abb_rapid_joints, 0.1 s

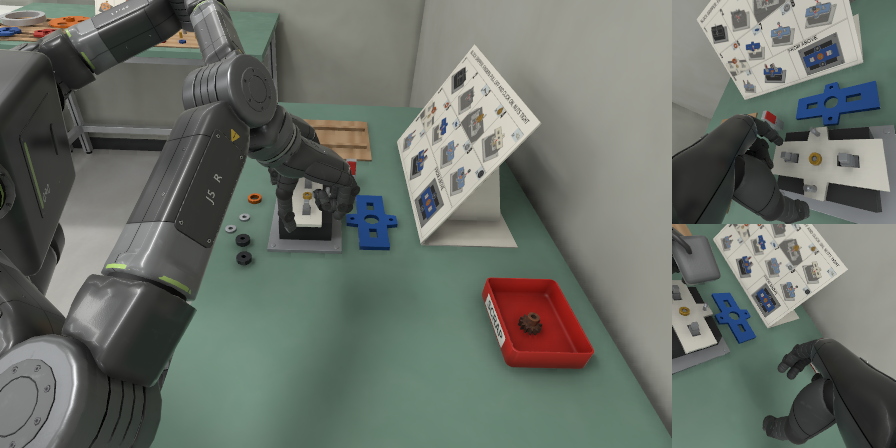R joints 95 56 -60 117 76 -88 41, 482 -211 187, 0 1 -100, 96 28 0, 56, tips 15 12 125, 24 82 125, 6 82 125, -10 40 66, -21 39 59. L joints 119 17 -104 105 73 -90 107, 499 36 107, -1 4 -100, -94 -34 -1, 52, tips 15 -1 125, 15 -94 125, 6 -43 73, -10 -40 65, -21 -39 59. Torso joints 212. Base. Camera 378 -688 557, 22 76 -62, 97 -24 4
T_ROB_R: MoveAbsJ [94.8,56.1,-60.1,116.6,76.2,-88.2,41.4], vmax, fine, tool0;
T_ROB_R: g_MoveTo 55.5;
T_ROB_R: Set_thumb [14.7,11.5,124.6];
T_ROB_R: Set_index [23.9,82.2,125.3];
T_ROB_R: Set_middle [5.9,81.8,125.1];
T_ROB_R: Set_ring [-10.0,40.3,65.7];
T_ROB_R: Set_little [-21.2,39.4,59.2];
T_ROB_L: MoveAbsJ [118.9,17.1,-104.3,105.5,72.7,-90.0,106.9], vmax, fine, tool0;
T_ROB_L: g_MoveTo 52.0;
T_ROB_L: Set_thumb [15.1,-1.3,124.8];
T_ROB_L: Set_index [14.8,-93.5,125.1];
T_ROB_L: Set_middle [6.3,-43.1,72.7];
T_ROB_L: Set_ring [-9.5,-39.7,64.8];
T_ROB_L: Set_little [-21.4,-39.2,58.7];
Set_torso [212.5];
Set_base [0.0,0.0,0.0];

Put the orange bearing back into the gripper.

T_ROB_R: MoveAbsJ [94.8,56.1,-60.2,116.4,76.1,-88.2,41.3], vmax, fine, tool0;
T_ROB_R: g_MoveTo 55.7;
T_ROB_R: Set_thumb [14.6,11.5,124.5];
T_ROB_R: Set_index [23.8,82.6,125.2];
T_ROB_R: Set_middle [5.8,81.9,125.1];
T_ROB_R: Set_ring [-10.0,40.2,65.7];
T_ROB_R: Set_little [-20.9,39.5,59.3];
T_ROB_L: MoveAbsJ [119.4,20.4,-104.7,111.8,73.4,-92.3,109.0], vmax, fine, tool0;
T_ROB_L: g_MoveTo 53.0;
T_ROB_L: Set_thumb [15.8,-0.5,124.6];
T_ROB_L: Set_index [14.6,-93.8,125.1];
T_ROB_L: Set_middle [6.3,-43.2,73.5];
T_ROB_L: Set_ring [-9.5,-39.7,65.8];
T_ROB_L: Set_little [-21.4,-39.2,59.7];
Set_base [0.0,0.1,0.0];
